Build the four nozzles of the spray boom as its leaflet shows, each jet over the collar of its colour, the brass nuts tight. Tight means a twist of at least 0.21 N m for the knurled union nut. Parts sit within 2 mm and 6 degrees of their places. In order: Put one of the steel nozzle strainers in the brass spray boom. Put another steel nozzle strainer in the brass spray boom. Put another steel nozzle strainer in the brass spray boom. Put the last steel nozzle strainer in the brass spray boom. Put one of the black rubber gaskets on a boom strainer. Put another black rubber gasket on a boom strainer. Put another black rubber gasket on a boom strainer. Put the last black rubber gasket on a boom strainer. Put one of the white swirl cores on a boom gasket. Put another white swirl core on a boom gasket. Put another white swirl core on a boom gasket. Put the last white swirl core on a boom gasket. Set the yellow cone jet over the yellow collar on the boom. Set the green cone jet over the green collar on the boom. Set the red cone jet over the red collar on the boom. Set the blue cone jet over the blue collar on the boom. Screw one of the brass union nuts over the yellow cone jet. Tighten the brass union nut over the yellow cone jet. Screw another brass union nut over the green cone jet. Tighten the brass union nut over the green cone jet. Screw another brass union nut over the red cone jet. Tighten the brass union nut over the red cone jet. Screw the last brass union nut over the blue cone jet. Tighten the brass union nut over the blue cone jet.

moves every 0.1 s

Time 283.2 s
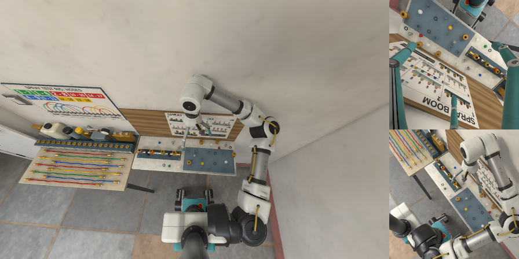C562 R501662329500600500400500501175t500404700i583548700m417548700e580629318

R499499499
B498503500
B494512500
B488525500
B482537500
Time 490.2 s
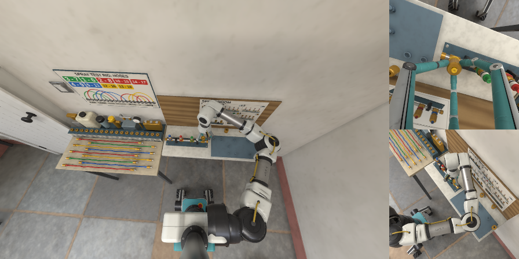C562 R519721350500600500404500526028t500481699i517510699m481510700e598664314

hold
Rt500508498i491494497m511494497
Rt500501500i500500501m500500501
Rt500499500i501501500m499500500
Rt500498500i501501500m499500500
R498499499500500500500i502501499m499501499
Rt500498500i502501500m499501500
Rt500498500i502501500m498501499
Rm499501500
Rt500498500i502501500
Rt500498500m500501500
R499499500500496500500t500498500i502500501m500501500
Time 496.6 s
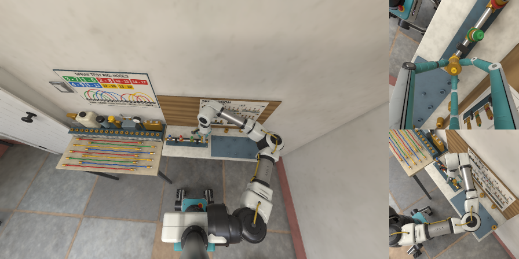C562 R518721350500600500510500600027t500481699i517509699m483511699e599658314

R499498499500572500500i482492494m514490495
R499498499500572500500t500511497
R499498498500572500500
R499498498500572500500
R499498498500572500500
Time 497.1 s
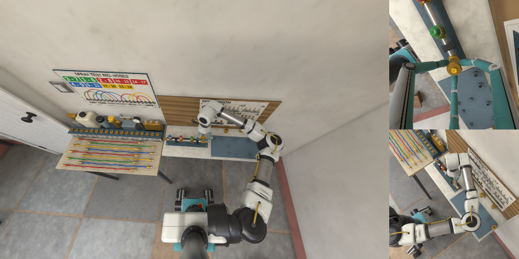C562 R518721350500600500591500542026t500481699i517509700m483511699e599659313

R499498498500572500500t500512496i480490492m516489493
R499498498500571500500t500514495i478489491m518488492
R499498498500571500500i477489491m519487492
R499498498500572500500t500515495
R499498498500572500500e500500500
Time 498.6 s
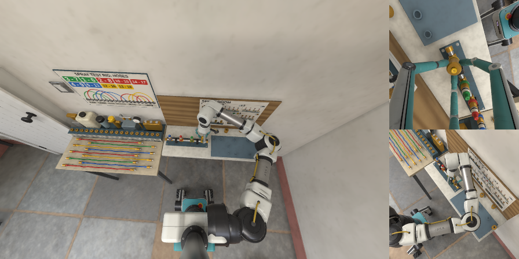C562 R518721350500600500411500454026t500481699i517509699m483510699e597662314

R499497499500572500500e502501499
R499497499501568500500
R499497499501549500500
Rt500512497i480492493m515489494
R499497499500510500500
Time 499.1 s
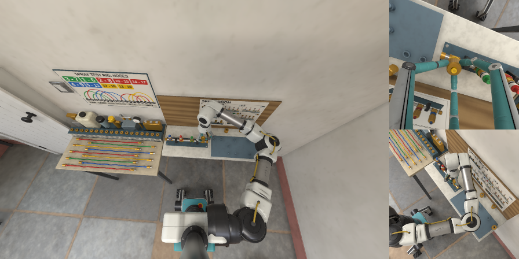C562 R518721350500600500403500524026t500481699i516509699m483510699e598663313

Rt500509497i484494494m512491495
Rt500510497
Rm513492495
Rt500505499i492497498m507496498
Rt500500501i500500501m501500500
Rt500499500i501500500m499500500
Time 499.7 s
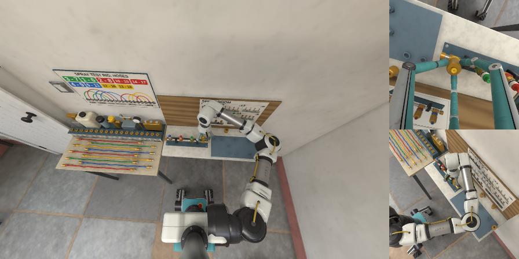C562 R518721350500600500404500527029t500479700i518510700m481511699e598663314

Rt500499499i501501499m499500499
R499499499t500498499i501501499m498501499
Rt500497500i502501500m498501500
Ri502501500
Ri503502500m499501500
R499500499500496500500t500499500m499501500
R499500499500490500500
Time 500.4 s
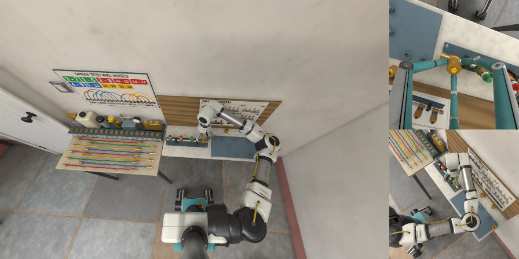C562 R518721350500600500403500526037t500475699i522513700m478512699e598663314

R499500499500475500500m499501501
R499500499500457500500
R499499499500442500500t500499500
R499499499500434500500
R499499499500431500500
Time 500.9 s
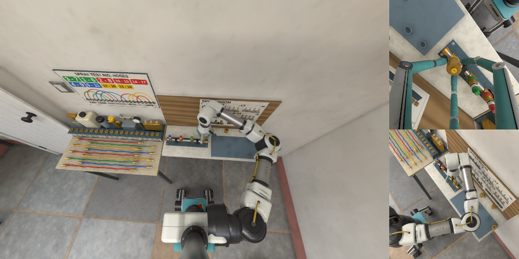C562 R519721350500600499406500466039t500474699i522513700m477513700e598662314

R499499499501430500500
R499499499501430500500
R499499499501430500500
R499499499500430500500
R499498499500430500500
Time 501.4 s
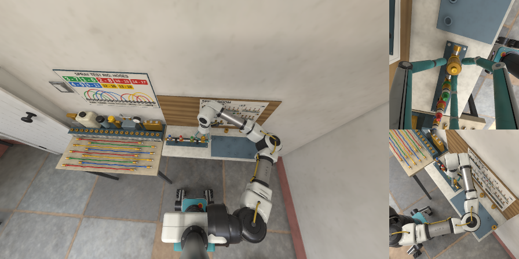C562 R518721350500600500469500405039t500474699i522513700m477513700e598661314

R499498499500430500500
R499498499501430500500
R499499499501430500500
R499499499501429500500
R499499499500429500500e502495499
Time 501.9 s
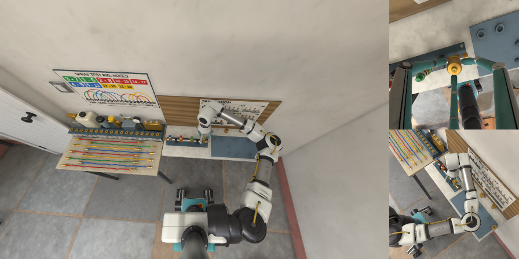C562 R518721350500600500571500430039t500474699i522513700m477513700e599660314

R499499499500430500500
R499499499500430500500
R499499499500430500500
R499499499500430500500
R499499499500430500500
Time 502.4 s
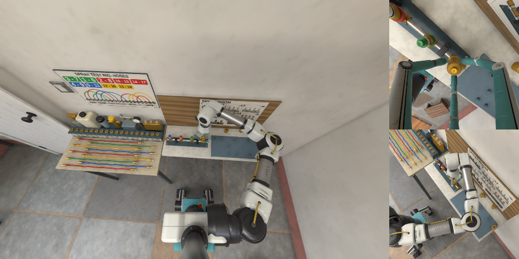C562 R518722350500600500597500524039t500474699i522513700m477513700e599659314

R499499499501430500500
R499498499501430500500
R499498499500430500500
R499499499500430500500
R499499499500430500500
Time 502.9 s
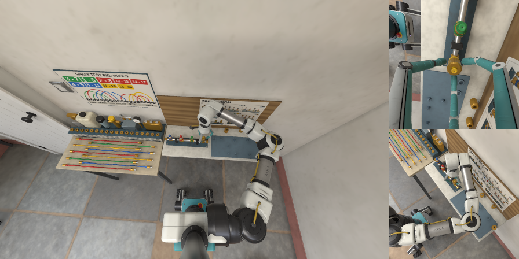C562 R518721350500600500532500595039t500474699i522513700m477513700e599659314

R499499499500430500500
R500499499500430500500
R499499499500430500500
R499499499500442500500
R499499499501463500500
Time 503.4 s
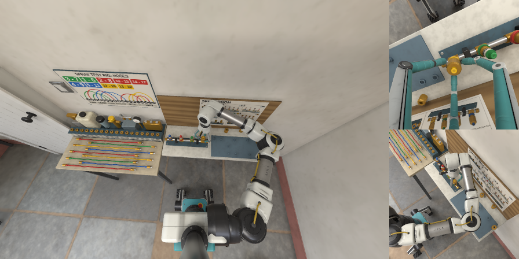C562 R518722350500600499438500579039t500474699i522513700m477513700e599658314

hold
hold
Rt500504501i496497500m505497500
hold
Rt500505500i496497500m505497500
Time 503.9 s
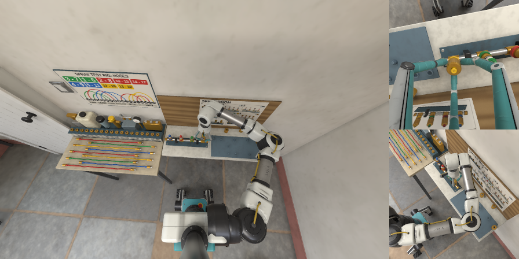C562 R518722350500600500427500569032t500477700i519511700m481511700e599658314

Rt500506500i496498500m501500500
Rt500506500i495498500
Rt500504498i494497498m507496498
Rt500509496i488492495m515491495
Rt500512496i485491494m518490494
Rm516491494
Rt500512496m516491494
Ri485491494
Rt500512496i484491494m517490494
hold
Rt500513496m518490493
R499498499500503499500i483490493m519490493
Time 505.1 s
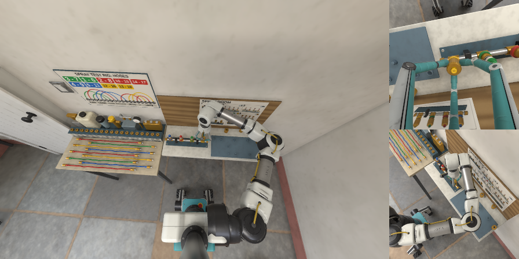C562 R518722350499600500428500569026t500480699i517510699m483510699e599658314

R499498499500523499500t500514496e500497500
R499498499500545500500i482490493m519489493
R499498499500562500500i481490493m519488493
R499498499500569500500i480490492m519487492
R499498499500571500500t500515495i479490492
